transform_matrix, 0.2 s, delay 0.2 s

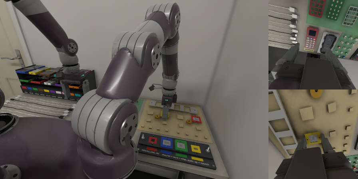R 469 -331 20, 0 0 -100, -100 7 0, 51. L 332 92 143, 0 0 -100, 0 -100 0, 94. Base. Camera -127 -286 438, 88 19 -44, 22 -98 1
right matrix: -0.068 -0.998 0.000 0.469 -0.998 0.068 -0.002 -0.331 0.002 0.000 -1.000 0.020; gripper: 0.051
left matrix: 1.000 0.000 -0.002 0.332 0.000 -1.000 0.001 0.092 -0.002 -0.001 -1.000 0.143; gripper: 0.094
base: 0.000 0.000 0.000

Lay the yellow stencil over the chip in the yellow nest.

right matrix: -0.068 -0.998 0.000 0.438 -0.998 0.068 -0.002 -0.349 0.002 0.000 -1.000 0.055; gripper: 0.046
left matrix: 1.000 0.000 -0.001 0.332 0.000 -1.000 0.001 0.092 -0.001 -0.001 -1.000 0.143
